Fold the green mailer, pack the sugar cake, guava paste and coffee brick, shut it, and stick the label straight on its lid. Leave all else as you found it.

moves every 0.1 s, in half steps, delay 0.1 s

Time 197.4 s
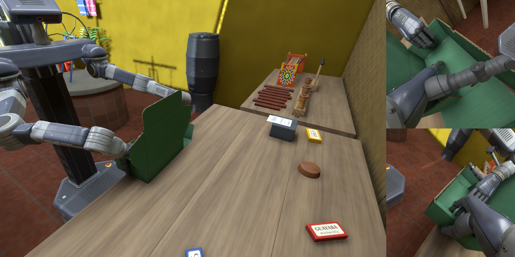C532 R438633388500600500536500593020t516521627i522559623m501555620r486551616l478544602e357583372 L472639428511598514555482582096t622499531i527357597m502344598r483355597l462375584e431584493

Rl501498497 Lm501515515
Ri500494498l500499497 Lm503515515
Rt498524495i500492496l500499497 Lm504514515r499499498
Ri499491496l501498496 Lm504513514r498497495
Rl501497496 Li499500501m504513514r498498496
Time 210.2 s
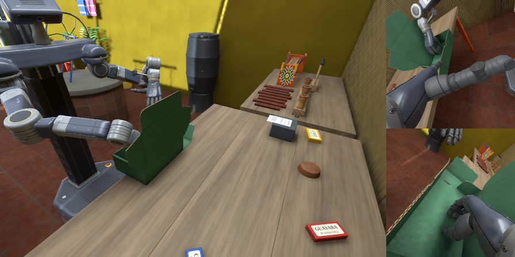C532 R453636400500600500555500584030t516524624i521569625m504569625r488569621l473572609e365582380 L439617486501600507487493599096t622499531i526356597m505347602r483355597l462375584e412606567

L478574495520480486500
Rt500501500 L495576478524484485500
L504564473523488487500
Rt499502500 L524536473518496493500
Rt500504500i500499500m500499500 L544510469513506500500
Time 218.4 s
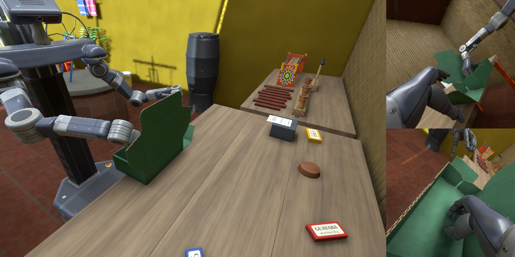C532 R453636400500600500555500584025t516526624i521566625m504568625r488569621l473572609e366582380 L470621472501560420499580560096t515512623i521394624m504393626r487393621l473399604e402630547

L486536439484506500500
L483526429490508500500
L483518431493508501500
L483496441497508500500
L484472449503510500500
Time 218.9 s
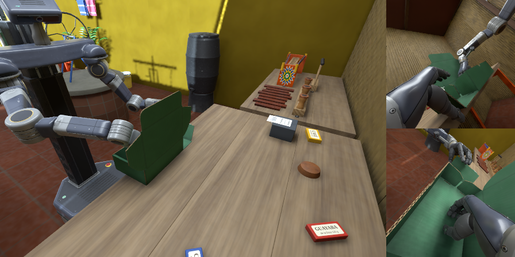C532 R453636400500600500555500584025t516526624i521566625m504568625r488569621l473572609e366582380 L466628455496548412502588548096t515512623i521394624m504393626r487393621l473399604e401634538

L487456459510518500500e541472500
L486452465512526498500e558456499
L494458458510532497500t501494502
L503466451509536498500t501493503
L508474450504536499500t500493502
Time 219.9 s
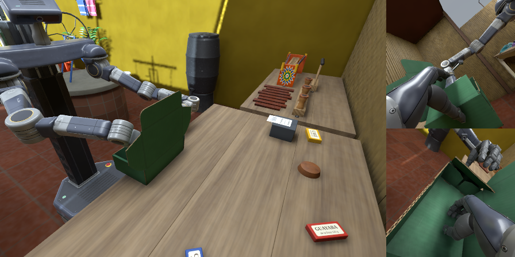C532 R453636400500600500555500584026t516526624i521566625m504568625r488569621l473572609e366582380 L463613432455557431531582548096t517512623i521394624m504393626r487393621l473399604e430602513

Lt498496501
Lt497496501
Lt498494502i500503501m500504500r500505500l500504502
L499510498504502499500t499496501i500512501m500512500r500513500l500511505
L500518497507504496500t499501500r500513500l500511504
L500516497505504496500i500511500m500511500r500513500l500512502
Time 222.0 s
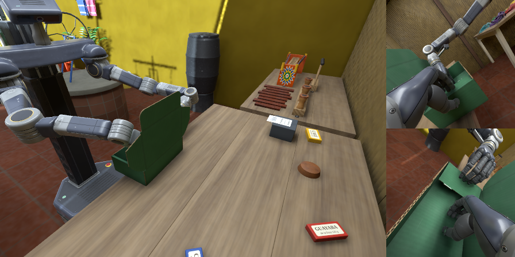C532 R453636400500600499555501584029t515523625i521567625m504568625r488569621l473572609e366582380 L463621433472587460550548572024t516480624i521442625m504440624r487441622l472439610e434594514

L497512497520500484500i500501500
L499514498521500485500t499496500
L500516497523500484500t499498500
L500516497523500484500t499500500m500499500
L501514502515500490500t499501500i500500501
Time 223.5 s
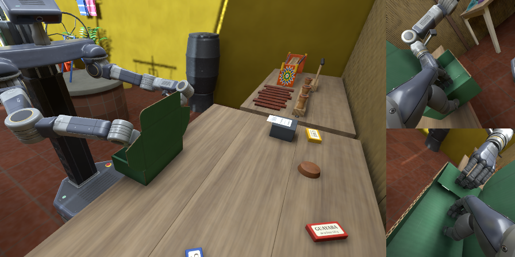C532 R453636400500600499555501584029t515523625i521567625m504568625r488569621l473572609e366582380 L464624433488598483556521580042t515481624i521423625m504424625r488425622l472424609e435590513

L503500500495500504500t500506500i500495500m499494500r500494500l501495500
L503496500485500510500i500494500m500494500
L500494500479500515500i500494500m501496500l500495500
L501494502477500516500m501500500
L500496500480500514500i500499500
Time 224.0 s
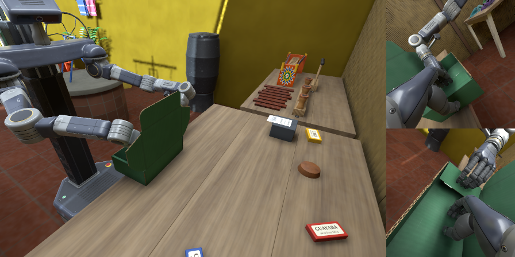C532 R453636400500600499555501584029t515523625i521567625m504568625r488569621l473572609e366582380 L463623432482595474554532578052t515486624i521418625m504419625r488420622l473418609e434592514

L500498500i500502500
hold
hold
L499504498511500494500i500503500r500504500l500504500
L499508498521500485500i500505500r500505500l500506500
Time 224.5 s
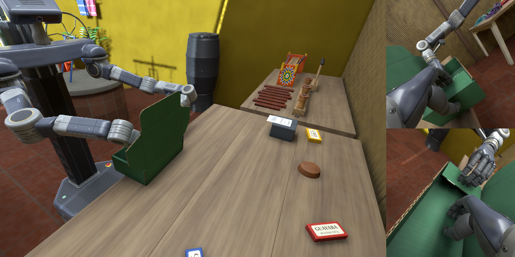C532 R453636400500600499555501584029t515523625i521567625m504568625r488569621l473572609e366582380 L463622432476591465552542574054t515488624i521419625m504419625r488419622l472417609e433594514

L499510498524500483500i500505500r500505500e507476502
L500510500523500484500t500492500m500502500
L501510502515500490500
hold
hold
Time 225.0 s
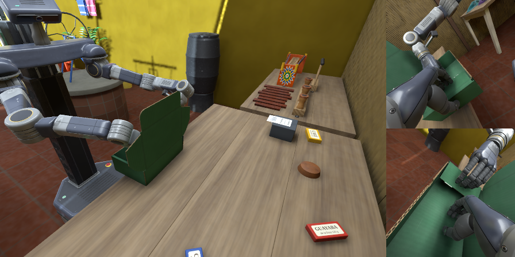C532 R453636400500600499555500584029t515524625i521567625m504568625r488569621l473572609e366582380 L463623433488598482556521580047t515483624i521421626m504420625r488425622l472423609e435589514

hold
hold
L501504502491500508500t500499500i500502500m500501500
L501500502480500514500t499500500i500500501m500500501
L501498502477500516500t500501500i500498500m500498500r500498500l500498500
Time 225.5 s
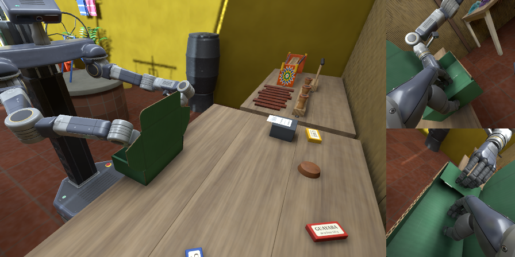C532 R453636400500600499555501584029t515523625i521567625m504568625r488569621l473572609e366582380 L463623433484596478555527579048t515483624i521421626m504419625r488425622l472423609e435590514

L500496500477500516500t500501500
L499498498485500510500
Lm500502500
Lt500498500
hold
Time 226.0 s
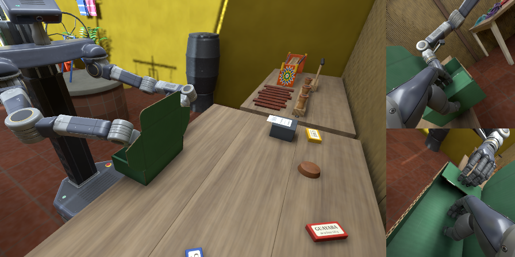C532 R453636400500600499555501584029t515523625i521567625m504568625r488569621l473572609e366582380 L463622432476591465552542574052t515486624i521419626m504419625r488423622l472421609e433594514

L502502499503500500500t500499500i500504500m500499500r500502500l500502500
L502506499511500494500i500505500
L499508498520500486500i500505500
L499508498524500483500t500491499i500503499m500503499
L500508500523500484500t500492499
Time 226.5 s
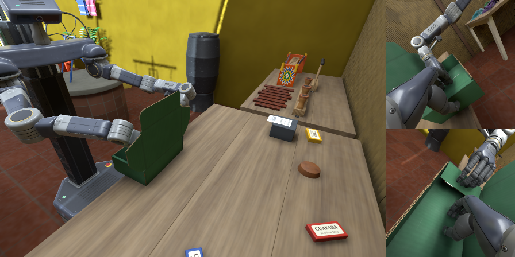C532 R453636400500600499555501584029t515523625i521567625m504568625r488569621l473572609e366582380 L463623432482595475555531578050t515485624i521422626m504418625r488425622l472423609e434592514

L500508500512500490500t500493499i500504499m500503500r500501500l500501500
L500506500505500496500i500505500
Lt501497500m500502500
hold
hold
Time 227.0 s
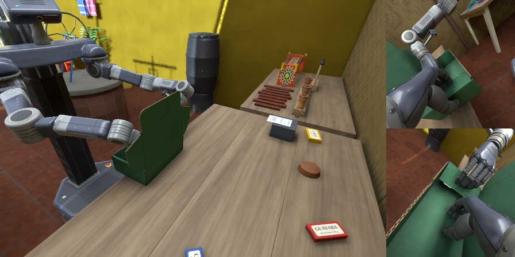C532 R453636400500600499555501584029t515523625i521567625m504568625r488569621l473572609e366582380 L463624433488598483556520580044t515480624i521422625m504420625r488426622l472424609e435590513

L502506499511500494500
L502508499520500486500e505476496
L500510500521500485500
L500512500520500486500
L502524499514502491500t500498500i500502500
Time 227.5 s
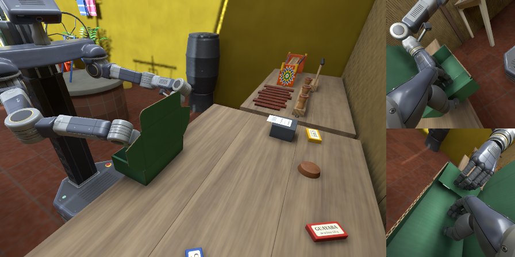C532 R453636400500600499555501584029t515524625i521567625m504568625r488569621l473572609e366582380 L464626433498600498557503582041t516478624i521423625m504422625r488426622l472424609e435586511

L504532499505504496500t500496499i500505499m500503500r500503500l500503500
L506536501t500496499
L506534501500504500500t500496500i500504500r500503500l500503500
L503522500m500502500
Lt500498500i500504500r500502500l500502500
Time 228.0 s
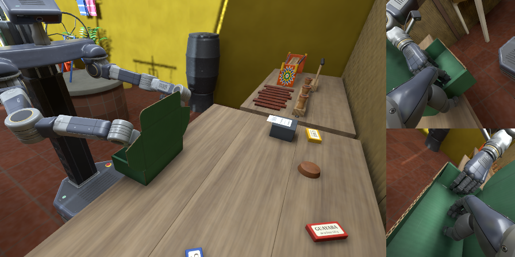C532 R453636400500600499555501584029t515524625i521567625m504568625r488569621l473572609e366582380 L465633433499600500560500580033t516473624i521426625m504425625r488429622l472427609e434588509

L501502502t500498499i500505499m500503500r500502500l500502500
Lt500496499r500502500l500502500
Lt500496499i500505499m500502500
Lt500495499i500506500m500502500r500501500l501501500
Lt500494499
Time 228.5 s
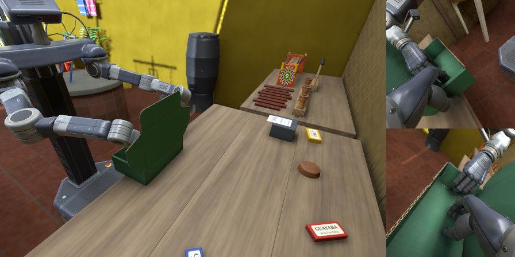C532 R453636400500600499555501584029t515523625i521567625m504568625r488569621l473572609e366582380 L465634433500600500560500580027t516471623i521428625m504429625r488432622l472430609e435588509

Lt500493499i499507499m500502500r500501500l500502500
Lt499498500i499502500m500502501
Lt500487500i500508501m499509502r500513497l500513499
Lt502476495m500516493r500517494l502515497
Lm500517493r500516493l504514496
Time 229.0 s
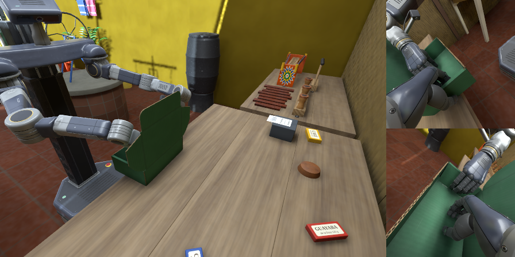C532 R453636400500600499555501584029t515524625i521567625m504568625r488569621l473572609e366582380 L465633433500600500560500580023t515470625i521431627m503434626r487438621l473442608e435588509

Lt502475492m501514493r501516493l505513494
Lm501511496r502516492l505513494
Li500504499m501509496l505512493
Lt502473492m500508497r503513493l506512493
hold
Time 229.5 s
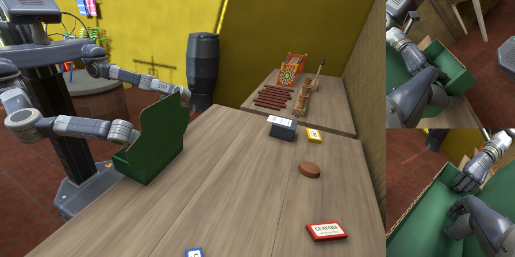C532 R453636400500600500555500584029t515524625i521568625m504568625r488569621l473572609e366582380 L464633433500600500562500579021t516472626i521434627m504438624r486443619l475449605e434588508

hold
Li500503500
Li500504500
Li500505500l503509495
hold
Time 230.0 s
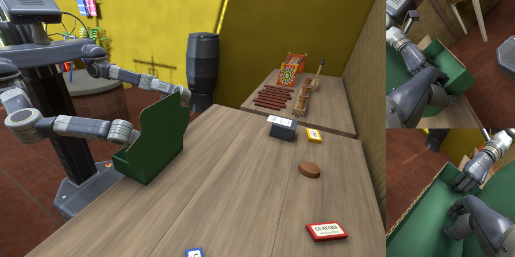C532 R453636400500600500555500584029t515524625i521568625m504568625r488569621l473572609e366582380 L465633433500600501562499579016t516470626i522437627m503441623r487445618l476451604e434587508

Li500505500m500503499r502510495
Lm500503499r502510494
hold
hold
hold
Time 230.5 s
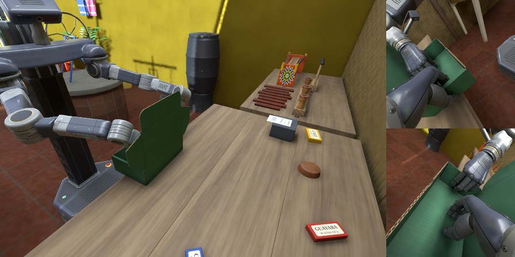C532 R453636400500600499555501584029t515524625i521568625m504568625r488569621l473572609e366582380 L465633433500600501562499579014t516470626i522440628m503442623r488447616l475452604e435587508

hold
hold
hold
L503504503
L504504505
L504504505
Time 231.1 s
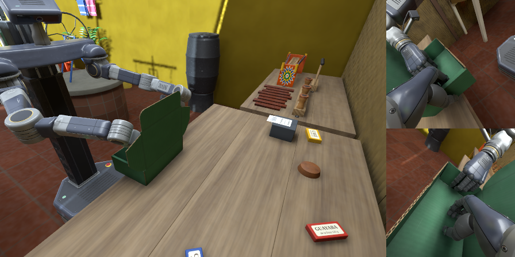C532 R453636400500600500555500584029t515524625i521568625m504568625r488569621l473572609e366582380 L465633433500600501562499579013t516469626i522440627m503443623r488447616l475452604e435587508

L505504506
L505504506
L505504506
L506502508
L506502508
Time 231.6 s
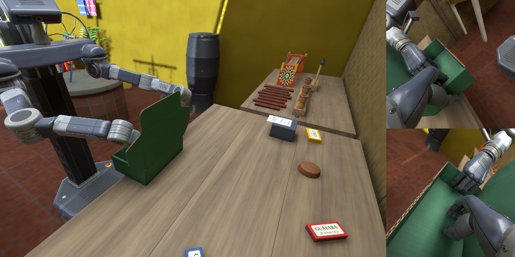C532 R453636400500600500555500584029t515524625i521568625m504568625r488569621l473572609e366582380 L465633433500600501562499579011t516468626i522440627m503443623r488447616l476452604e435587508

L506502508
L506502508
L506502508
L508502509
hold
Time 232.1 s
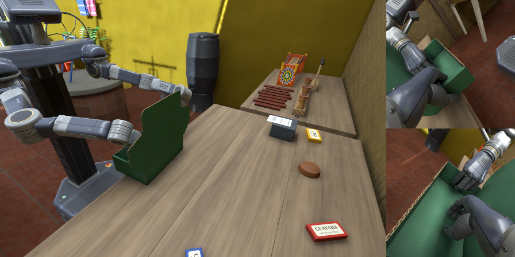C532 R453635400500600500555500584028t515525624i521569625m504568625r488569621l473572609e366582380 L465633434500600501562499579009t517466625i522440627m503443622r489448616l476452604e435587509

L508500506i500504499m501505497
Li500505499m501508496
Li500505499m501509495r501509495
Li500505499m501508495r501509494
Lr501510493
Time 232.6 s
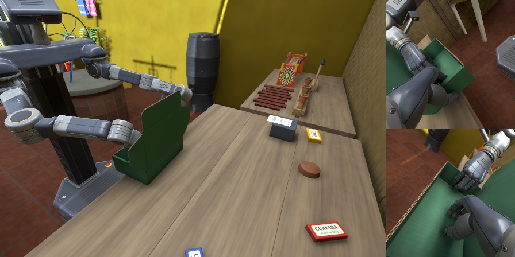C532 R453635400500600500555500584028t515525624i521569625m504568625r488569621l473572609e366582380 L466633435500600501562499579004t517464625i522442627m504446621r489449615l476452604e435587509

Li500506499
L504500505
L504504502
L504510502
L504514502
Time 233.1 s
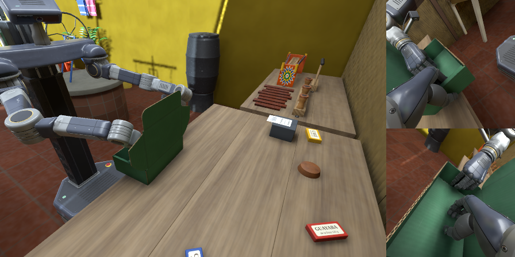C532 R453635401500600500555500584028t514526624i521570625m504568625r488569621l473572609e366582380 L466633435500600501561500579004t518465625i523445627m505447620r491450614l477454603e435588509

L503516500
L503518500
L504516502
hold
hold
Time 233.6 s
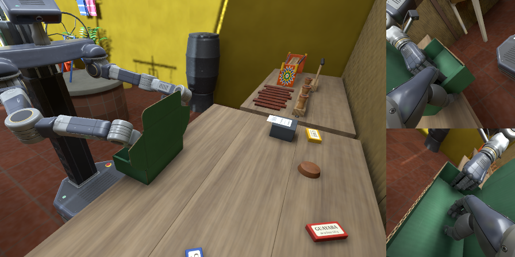C532 R453635401501600500555500584028t514526624i521570625m504568625r488569621l473572609e366582380 L466634435500600500561500579004t518466625i523445627m505448619r491451613l477455602e434588509

Lt500489497i500502500m500503499r499504498l501503498
Lt499500500i500499500m500501500r501500500l500500501
Lt500501500i500498500m500499500r501498500l500499500
Lt500502499i500496500m500497500r501497501l499498500
Lt500503499i501492501m500496500r501496501l499498500
Lt499506499i500488500m500490502r500492503l497491503
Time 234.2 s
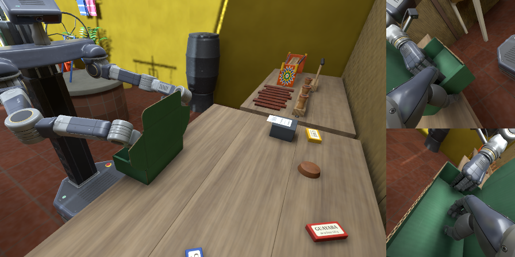C532 R453635401500600500555500584028t515526624i521570625m504568625r488569621l473572609e366582380 L466635434500600500561500580008t518469625i522445627m505446619r491449614l477453603e434589509

Lt498508499i500480498m499484504r501479506l496484505
Li499486495m499487504r499485505l497479505
Lt498502500i498486495m499495503r497490503l498486503
Li499498500r498494502l499493501
Li500503502r499497502
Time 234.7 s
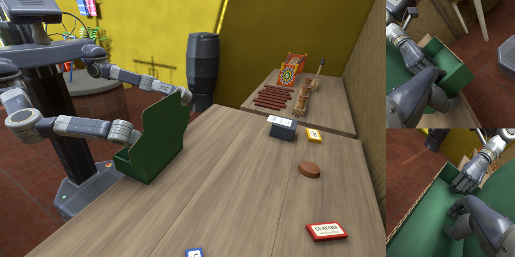C532 R453635401500600500555500584028t515526624i521569625m504568625r488569621l473572609e366582380 L466636435500600500560500580034t516477624i521425623m504430625r490431620l473430609e434589509

Li500506502r498501501l500499500
Li500504501l500499500
hold
hold
L498474501500498500500
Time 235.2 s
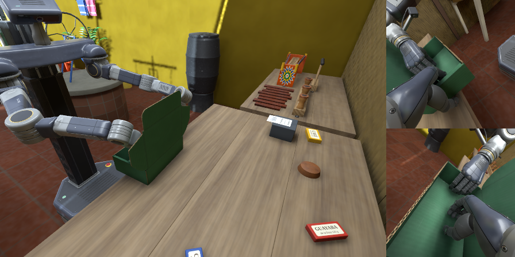C532 R453635401500600500555500584028t515526624i521569625m504568625r488569621l473572609e366582380 L466636435500600500560500580030t515476624i521430625m504431625r487430621l473429609e434589509

L498446504500496500500
L498432504500494500500e508466519
L498432507500492500500e510468518
L508440516500490500500e508472519
L516454523500488500500e506478521
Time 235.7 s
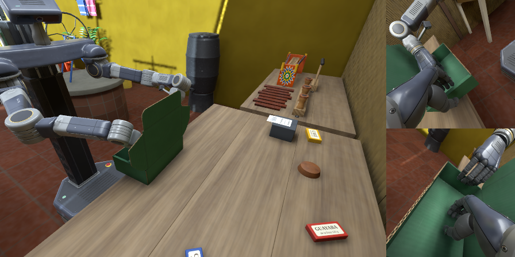C532 R453635401500600500555500584028t515526624i521569625m504568625r488569621l473572609e366582380 L466620436500600500555500583030t515476624i521430625m504431625r487430621l473428609e436583513

L514484520e503492516
L509512511500496500500e499510508
L504528505e498518504
L501530502e498514501
L503532503m500499501
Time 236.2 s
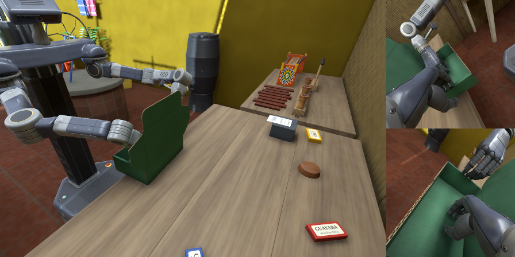C532 R453635401501600500555500584028t514526624i521570625m504568625r488569621l473572609e366582380 L468618439500600498551502586029t515476624i521431625m504432624r487430621l473428609e437582517

Lm500498502
Lm500497503
hold
Lm500496503
R495514497 L504522505m500496504
R495504497e497492500 L504510505i499498501m500495504e499490498
R497486497e498476501 L504494505m500495504e499474498
